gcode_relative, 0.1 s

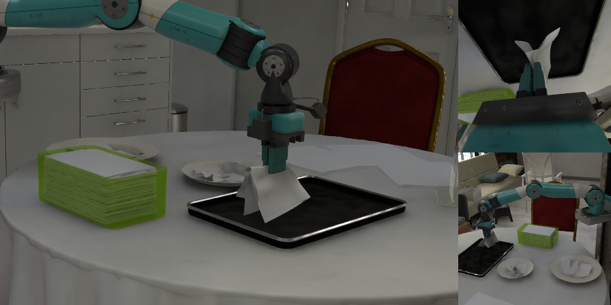R 849 -296 857, 2 2 -100, 71 -71 0, 3. Camera 768 -1665 1193, 0 97 -22, 100 1 4

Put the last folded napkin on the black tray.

G91 G1 X-0.3 Y0.1 Z-2.1 A0.0 B0.0 C0.0 S1.0
